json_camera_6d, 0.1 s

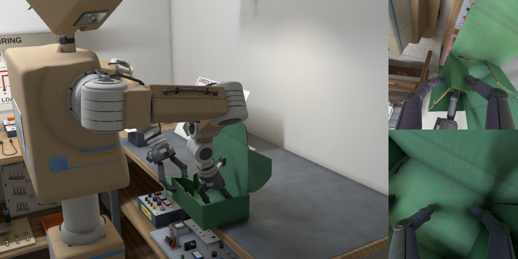R 78 241 1345, 25 80 55, 79 17 -60, 70, tips 0 -43 146, 0 43 147. L -51 184 1412, 45 89 -5, 63 -28 72, 45, tips 0 32 146, 0 -29 147. Base. Camera 659, -2 -95 -30
{"right": {"position": [0.078, 0.241, 1.345], "rotation": [0.567, -0.579, 0.586, 0.786, 0.166, -0.596], "gripper": 0.070, "thumb": [0.000, -0.043, 0.146], "index": [0.000, 0.043, 0.147]}, "left": {"position": [-0.051, 0.184, 1.412], "rotation": [-0.626, 0.358, 0.692, 0.635, -0.282, 0.720], "gripper": 0.045, "thumb": [0.000, 0.032, 0.146], "index": [0.000, -0.029, 0.147]}, "base": [0.000, 0.000, 0.000]}

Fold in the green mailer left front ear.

{"right": {"position": [0.077, 0.247, 1.346], "rotation": [0.565, -0.576, 0.591, 0.788, 0.167, -0.592], "gripper": 0.066, "thumb": [0.000, -0.044, 0.147], "index": [0.000, 0.039, 0.148]}, "left": {"position": [-0.045, 0.190, 1.394], "rotation": [-0.753, 0.405, 0.519, 0.422, -0.307, 0.853], "gripper": 0.045, "thumb": [0.000, 0.032, 0.146], "index": [0.000, -0.030, 0.147]}, "base": [0.000, 0.000, 0.000]}
